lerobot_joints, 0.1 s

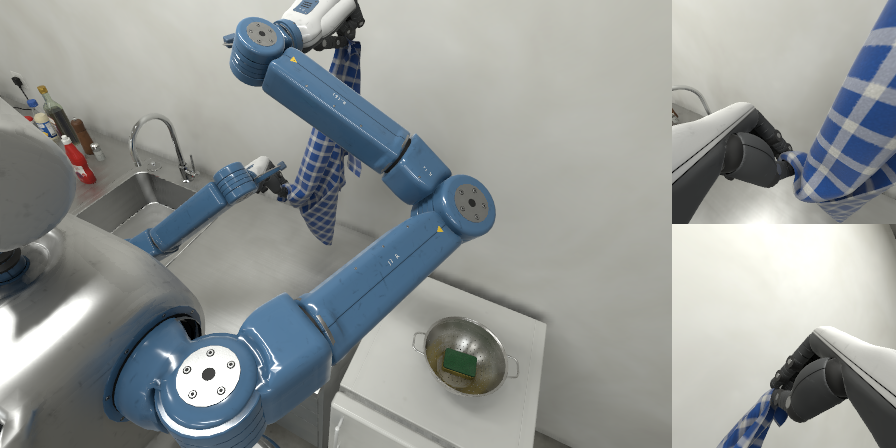R joints 88 25 -59 118 3 -106 61, 776 -76 852, 80 -17 -58, 56 -12 82, 0, tips 21 48 175, 33 65 176, 9 66 177, -15 61 80, -31 59 72. L joints 29 16 -39 123 -12 -103 89, 722 79 374, 44 -29 -85, -69 -72 -11, 0, tips 21 -55 178, 33 -72 179, 12 -73 178, -14 -61 79, -31 -59 72. Torso joints 636. Camera -10 -437 1149, 63 29 -72, 45 -89 3
{"right_j1.pos": 88.3, "right_j2.pos": 24.6, "right_j3.pos": -58.7, "right_j4.pos": 118.4, "right_j5.pos": 3.4, "right_j6.pos": -105.7, "right_j7.pos": 61.2, "right_grip.pos": 0, "right_thumb_x.pos": 21.0, "right_thumb_y.pos": 48.5, "right_thumb_z.pos": 175.1, "right_index_x.pos": 33.2, "right_index_y.pos": 64.9, "right_index_z.pos": 176.3, "right_middle_x.pos": 8.6, "right_middle_y.pos": 66.4, "right_middle_z.pos": 176.8, "right_ring_x.pos": -14.7, "right_ring_y.pos": 61.2, "right_ring_z.pos": 79.6, "right_little_x.pos": -31.1, "right_little_y.pos": 59.1, "right_little_z.pos": 72.4, "left_j1.pos": 28.9, "left_j2.pos": 15.8, "left_j3.pos": -38.6, "left_j4.pos": 123.5, "left_j5.pos": -11.7, "left_j6.pos": -103.4, "left_j7.pos": 89.5, "left_grip.pos": 0, "left_thumb_x.pos": 21.4, "left_thumb_y.pos": -54.6, "left_thumb_z.pos": 177.7, "left_index_x.pos": 33.1, "left_index_y.pos": -71.6, "left_index_z.pos": 178.6, "left_middle_x.pos": 12.3, "left_middle_y.pos": -72.9, "left_middle_z.pos": 178.2, "left_ring_x.pos": -14.1, "left_ring_y.pos": -60.6, "left_ring_z.pos": 79.5, "left_little_x.pos": -31.0, "left_little_y.pos": -59.2, "left_little_z.pos": 72.0, "t1.pos": 636.0}

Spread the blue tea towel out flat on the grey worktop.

{"right_j1.pos": 86.5, "right_j2.pos": 26.5, "right_j3.pos": -57.8, "right_j4.pos": 119.1, "right_j5.pos": 4.8, "right_j6.pos": -103.9, "right_j7.pos": 61.4, "right_grip.pos": 0, "right_thumb_x.pos": 24.3, "right_thumb_y.pos": 76.0, "right_thumb_z.pos": 164.6, "right_index_x.pos": 29.0, "right_index_y.pos": 54.1, "right_index_z.pos": 170.9, "right_middle_x.pos": 6.9, "right_middle_y.pos": 54.4, "right_middle_z.pos": 169.2, "right_ring_x.pos": -15.0, "right_ring_y.pos": 61.7, "right_ring_z.pos": 79.2, "right_little_x.pos": -30.2, "right_little_y.pos": 58.9, "right_little_z.pos": 73.0, "left_j1.pos": 33.2, "left_j2.pos": 18.7, "left_j3.pos": -35.8, "left_j4.pos": 124.2, "left_j5.pos": -4.3, "left_j6.pos": -105.5, "left_j7.pos": 81.7, "left_grip.pos": 0, "left_thumb_x.pos": 25.0, "left_thumb_y.pos": -92.8, "left_thumb_z.pos": 161.0, "left_index_x.pos": 28.3, "left_index_y.pos": -53.1, "left_index_z.pos": 170.7, "left_middle_x.pos": 7.1, "left_middle_y.pos": -56.3, "left_middle_z.pos": 168.5, "left_ring_x.pos": -14.2, "left_ring_y.pos": -60.4, "left_ring_z.pos": 79.7, "left_little_x.pos": -30.2, "left_little_y.pos": -58.5, "left_little_z.pos": 72.8, "t1.pos": 636.5}
